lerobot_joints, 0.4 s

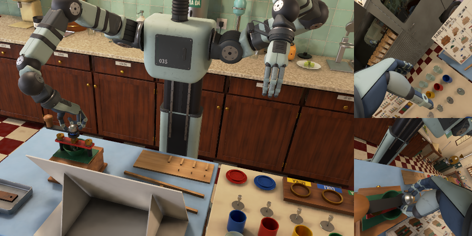R joints 124 19 -7 80 -45 -68 -107, 465 -250 203, -1 1 -100, -60 80 1, 33, tips 12 17 104, 20 62 105, 5 62 105, -8 34 56. L joints 170 61 47 110 79 -17 -47, 438 343 445, 0 0 -100, -100 0 0, 81, tips 13 10 103, 18 -89 104, 3 -89 105, -11 -90 102. Torso joints 814. Base. Camera 1241 282 776, -84 -19 -51, -25 97 6
{"right_j1.pos": 124.1, "right_j2.pos": 19.3, "right_j3.pos": -6.9, "right_j4.pos": 79.8, "right_j5.pos": -44.8, "right_j6.pos": -68.0, "right_j7.pos": -107.3, "right_grip.pos": 41, "right_thumb_x.pos": 12.4, "right_thumb_y.pos": 16.7, "right_thumb_z.pos": 103.9, "right_index_x.pos": 19.5, "right_index_y.pos": 62.4, "right_index_z.pos": 105.4, "right_middle_x.pos": 5.2, "right_middle_y.pos": 62.5, "right_middle_z.pos": 105.4, "right_ring_x.pos": -8.1, "right_ring_y.pos": 33.8, "right_ring_z.pos": 55.6, "left_j1.pos": 169.9, "left_j2.pos": 61.1, "left_j3.pos": 47.0, "left_j4.pos": 110.4, "left_j5.pos": 79.4, "left_j6.pos": -16.6, "left_j7.pos": -46.7, "left_grip.pos": 100, "left_thumb_x.pos": 12.6, "left_thumb_y.pos": 10.3, "left_thumb_z.pos": 103.3, "left_index_x.pos": 17.7, "left_index_y.pos": -89.0, "left_index_z.pos": 104.3, "left_middle_x.pos": 3.4, "left_middle_y.pos": -89.5, "left_middle_z.pos": 105.3, "left_ring_x.pos": -10.6, "left_ring_y.pos": -90.1, "left_ring_z.pos": 102.1, "t1.pos": 814.0, "forward.pos": 0.0, "left.pos": 0.0, "turn_left.pos": 0.0}

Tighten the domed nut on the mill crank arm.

{"right_j1.pos": 116.9, "right_j2.pos": 3.3, "right_j3.pos": -15.7, "right_j4.pos": 67.8, "right_j5.pos": -62.2, "right_j6.pos": -83.4, "right_j7.pos": -131.2, "right_grip.pos": 42, "right_thumb_x.pos": 12.6, "right_thumb_y.pos": 16.8, "right_thumb_z.pos": 103.9, "right_index_x.pos": 19.5, "right_index_y.pos": 62.7, "right_index_z.pos": 104.9, "right_middle_x.pos": 5.2, "right_middle_y.pos": 62.4, "right_middle_z.pos": 105.4, "right_ring_x.pos": -8.1, "right_ring_y.pos": 33.8, "right_ring_z.pos": 55.7, "left_j1.pos": 170.0, "left_j2.pos": 61.1, "left_j3.pos": 47.0, "left_j4.pos": 110.4, "left_j5.pos": 79.5, "left_j6.pos": -16.6, "left_j7.pos": -46.7, "left_grip.pos": 100, "left_thumb_x.pos": 12.6, "left_thumb_y.pos": 10.3, "left_thumb_z.pos": 103.3, "left_index_x.pos": 17.7, "left_index_y.pos": -89.0, "left_index_z.pos": 104.3, "left_middle_x.pos": 3.4, "left_middle_y.pos": -89.5, "left_middle_z.pos": 105.3, "left_ring_x.pos": -10.6, "left_ring_y.pos": -90.1, "left_ring_z.pos": 102.1, "t1.pos": 814.0, "forward.pos": 0.0, "left.pos": 0.1, "turn_left.pos": 0.0}
